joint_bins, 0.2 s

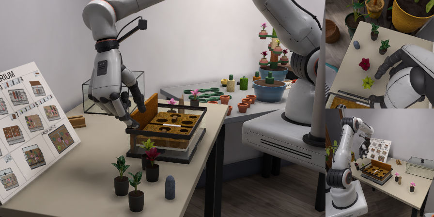R joints -57 36 76 -10 91 -81, 309 498 158, -9 -54 -84, -39 79 -47, 17, tips 22 34 177, 30 98 178, 8 46 108, -13 48 93, -28 49 85. Torso joints 473. Base. Camera -567 1185 526, 71 -64 -30, -67 -74 0

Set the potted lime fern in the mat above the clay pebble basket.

134 142 116 139 145 94 33 128 128 128 128 128 128 128 129 127 128 128 128 128 128 128 128 128 128 128
